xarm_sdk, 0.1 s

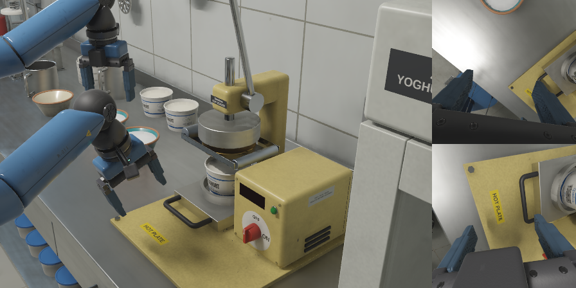R 611 -21 114, 37 5 -93, 93 -1 37, 94. L 679 216 248, 3 0 -100, 58 -82 2, 94. Camera 193 -811 652, 55 71 -44, 79 -62 0
right.set_servo_cartesian([611.2, -21.2, 114.1, 158.4, -3.1, 90.6])
right.set_gripper_position(850)
left.set_servo_cartesian([679.2, 216.0, 247.9, 178.9, -1.2, 35.3])
left.set_gripper_position(850)

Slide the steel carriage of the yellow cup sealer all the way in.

finish()
